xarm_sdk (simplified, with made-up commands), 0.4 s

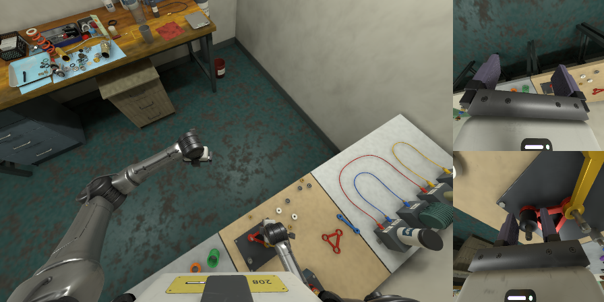R 125 -205 43, 0 0 -100, -100 2 0, 41. L 432 121 266, 0 0 -100, 0 -100 0, 94. Base. Camera 216 -1 927, 37 0 -93, -1 -100 0
right.set_servo_cartesian([124.8, -204.7, 43.5, 180.0, 0.2, -91.4])
right.set_gripper_position(369)
left.set_servo_cartesian([432.1, 121.3, 266.1, 180.0, 0.0, 0.0])
left.set_gripper_position(850)
base.move(0.0, 0.0, 0.0)

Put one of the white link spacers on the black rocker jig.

right.set_servo_cartesian([127.4, -207.5, 73.2, 180.0, 0.3, -91.4])
base.move(-0.1, 0.0, 0.0)
